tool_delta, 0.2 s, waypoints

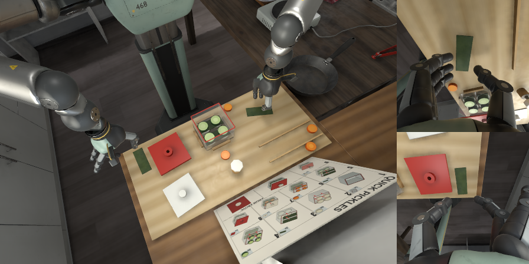R -307 596 235, 0 100 1, -87 0 -49, 43, tips 0 -31 145, 23 102 129, 0 29 147, -23 103 129. L 184 674 451, 0 100 1, 5 1 -100, 40, tips 0 31 145, 23 -27 147, 0 -27 147, -23 -27 147. Base. Camera 761, -9 90 44, 99 10 0

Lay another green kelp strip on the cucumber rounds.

R500500500500500502499t500500500i500499501m500501500r500500500 L500500504500500499499t500499500i500499500m500500499r500499500 B500500500
